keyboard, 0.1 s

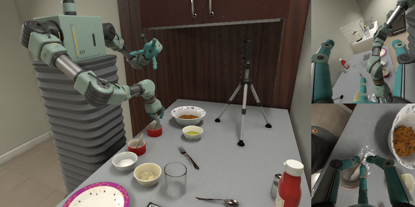R -15 481 1057, 22 90 38, 89 -2 -46, 19, tips 0 -17 147, 15 9 147, -15 9 147. L -53 115 1062, -18 7 -98, -98 -5 17, 142, tips 0 82 147, 71 -41 147, -71 -41 147. Camera 555, -2 34 94, 100 6 0

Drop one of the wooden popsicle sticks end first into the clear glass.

R> f1
